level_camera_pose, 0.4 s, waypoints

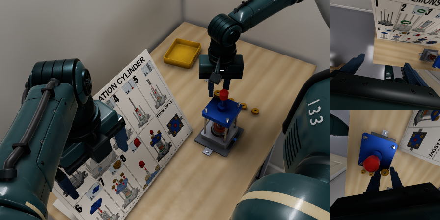R 109 645 611, -1 100 1, -100 -1 7, 28. L -150 478 282, 0 100 0, 64 0 77, 110. Base. Camera 794, -5 76 65, 100 6 0
R527661403499600501400499507028 L462620320500600500564500577110 B500500500

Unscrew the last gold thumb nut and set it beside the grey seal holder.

R527661403500600500447500585028
